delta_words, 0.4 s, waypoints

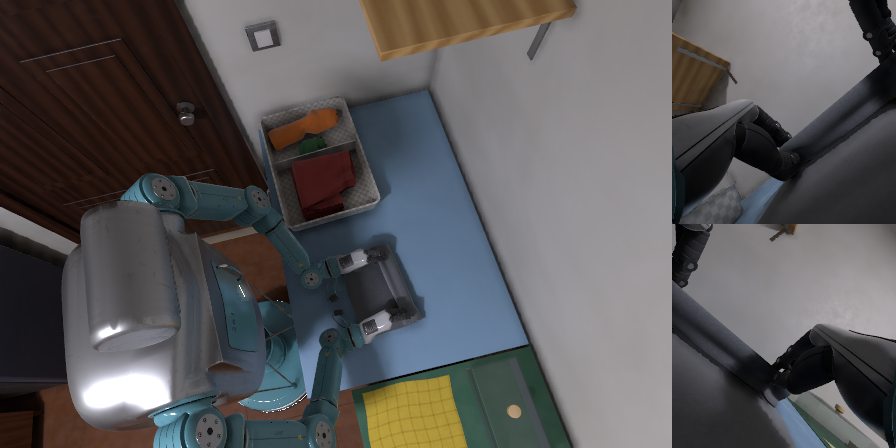R 110 1196 191, 80 54 27, 52 -84 17, 0, tips 17 36 125, 23 52 126, 4 49 126. L 52 1201 365, 80 54 27, -51 84 -17, 5, tips 16 -31 125, 22 -51 126, 9 -50 127. Base. Camera 2044, -7 93 37, 100 7 0

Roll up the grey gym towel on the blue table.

R left 11 down 9 near 4 tipnear 1 tipleft 2t502528488i495479490m501490495 L left 14 down 6 near 4 tipnear 1 tipleft 2 close 4t502471489i497519491m496513493 B500500500
